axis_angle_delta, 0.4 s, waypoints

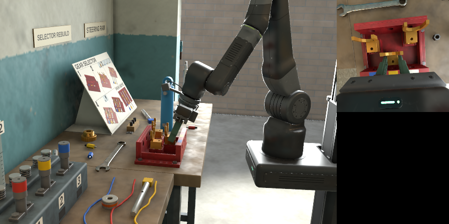R 456 128 63, 36 -1 -93, -9 -100 -2, 28. Base. Camera 416 1327 477, 5 -96 -27, -100 -5 3

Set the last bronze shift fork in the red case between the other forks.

position: 0.0 0.1 -0.2; rotation: -0.81 -0.58 0.01 1.7; gripper: 0.0
base: 0.0 0.0 0.0
